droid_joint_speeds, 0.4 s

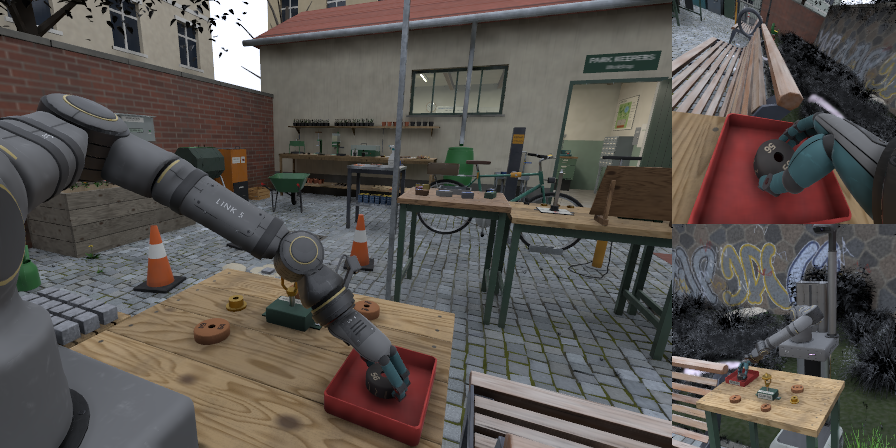R joints 136 -75 117 118 46 25 94, 407 -216 28, 34 -20 -92, -53 -85 -1, 49, tips 13 7 104, 18 69 105, 3 69 105. Torso joints 581. Base. Camera 0 -298 361, 90 36 -25, 38 -92 2

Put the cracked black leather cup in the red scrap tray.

[0.01, -0.01, 0.01, -0.01, 0.01, -0.01, 0.00, 0.58, 0.000, 0.000, 0.000, 0.000, 0.000, 0.000, 0.000, 0.000, 0.000, 0.000, 0.000, 0.000, 0.000]
